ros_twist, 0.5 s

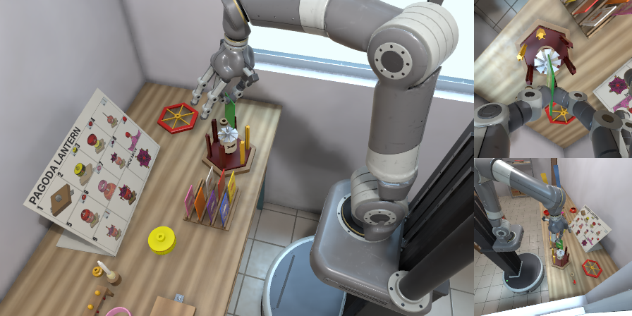R 508 -158 289, 12 5 -99, 61 78 11, 0, tips 0 -13 175, 30 95 176, 0 7 177, -30 95 176. Base. Camera 190 511 970, 25 -55 -79, -92 -38 -2

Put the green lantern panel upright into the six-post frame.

twist: {linear: {x: -0.027, y: -0.104, z: -0.050}, angular: {x: -0.03, y: -0.04, z: 0.48}}
gripper: {position: 0.000}
thumb: {thumb_x: 0.000, thumb_y: 0.000, thumb_z: 0.000}
index: {index_x: 0.000, index_y: 0.000, index_z: 0.000}
middle: {middle_x: 0.000, middle_y: 0.000, middle_z: 0.000}
ring: {ring_x: 0.000, ring_y: 0.000, ring_z: 0.000}
cmd_vel: {linear: {x: 0.000, y: 0.000}, angular: {z: 0.000}}
